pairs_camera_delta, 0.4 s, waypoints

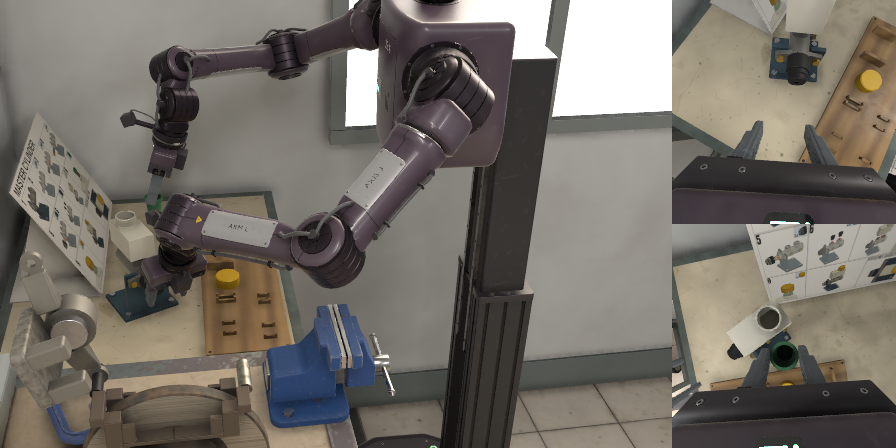R -380 -63 1811, -33 83 45, -6 -50 87, 38. L -324 134 1669, -28 57 77, 82 -26 50, 56. Base. Camera 1880, 2 -87 -49

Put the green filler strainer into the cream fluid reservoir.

R: position x=-55 y=-2 z=-29 rotation rx=-0.2 ry=-0.3 rz=+0.2 grip=-10 | L: position x=+0 y=+0 z=+0 rotation rx=+0.1 ry=+0.0 rz=+0.0 | base forward=+0 left=+0 turn_left=+0.0
